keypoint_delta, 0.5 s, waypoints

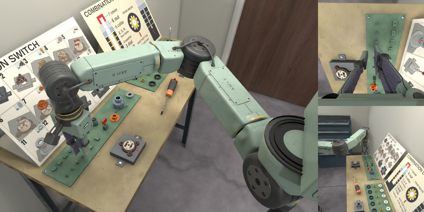R -202 570 393, 0 100 0, -91 0 42, 15. Base. Camera 1457, 2 71 71, 100 -4 0

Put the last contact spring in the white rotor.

R481525493497501501497500501 B500500500
